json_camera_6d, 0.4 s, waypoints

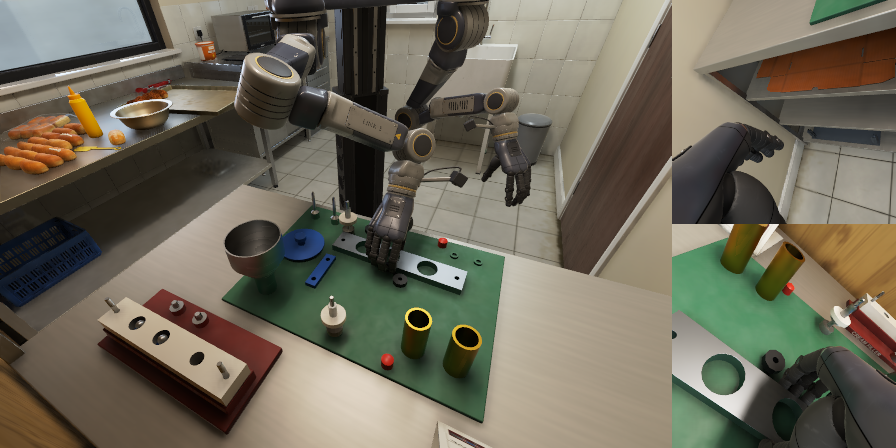R 129 73 662, 5 78 62, -46 57 -68, 50, tips 15 14 124, 21 80 125, 4 80 125, -13 79 122, -27 79 109. L 460 -98 863, 3 72 69, -26 -66 70, 96, tips 15 12 123, 21 -106 124, 4 -106 125, -13 -107 122, -28 -104 102. Base. Camera 1321, -6 -78 -63
{"right": {"position": [0.129, 0.073, 0.662], "rotation": [0.884, 0.251, -0.394, -0.464, 0.571, -0.678], "gripper": 0.050, "thumb": [0.015, 0.014, 0.124], "index": [0.021, 0.080, 0.125], "middle": [0.004, 0.080, 0.125], "ring": [-0.013, 0.079, 0.122], "little": [-0.027, 0.079, 0.109]}, "left": {"position": [0.460, -0.098, 0.863], "rotation": [-0.965, 0.203, -0.168, -0.262, -0.661, 0.703], "gripper": 0.096, "thumb": [0.015, 0.012, 0.123], "index": [0.021, -0.106, 0.124], "middle": [0.004, -0.106, 0.125], "ring": [-0.013, -0.107, 0.122], "little": [-0.028, -0.104, 0.102]}, "base": [0.000, 0.000, 0.000]}

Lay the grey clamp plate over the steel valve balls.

{"right": {"position": [0.129, 0.068, 0.658], "rotation": [0.884, 0.251, -0.394, -0.464, 0.570, -0.678], "gripper": 0.034, "thumb": [0.017, 0.036, 0.121], "index": [0.020, 0.068, 0.124], "middle": [0.005, 0.072, 0.124], "ring": [-0.013, 0.076, 0.122], "little": [-0.027, 0.076, 0.109]}, "left": {"position": [0.460, -0.098, 0.863], "rotation": [-0.964, 0.204, -0.168, -0.262, -0.661, 0.703], "gripper": 0.096, "thumb": [0.015, 0.012, 0.123], "index": [0.021, -0.106, 0.124], "middle": [0.004, -0.106, 0.125], "ring": [-0.013, -0.107, 0.122], "little": [-0.028, -0.104, 0.102]}, "base": [0.000, 0.000, 0.000]}
